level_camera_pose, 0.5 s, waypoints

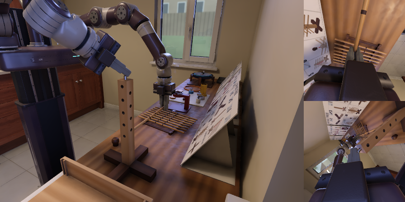R -78 100 492, 55 59 59, -58 78 -24, 0. L 68 326 746, 5 100 -2, -86 5 50, 9. Base. Camera 469, 1 37 93, 100 -2 0
R481525373555559559442578476000 L517581437505600498414505550009 B500500500

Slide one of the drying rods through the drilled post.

R481526373555560559441577476000 L516581434505600498414505550000
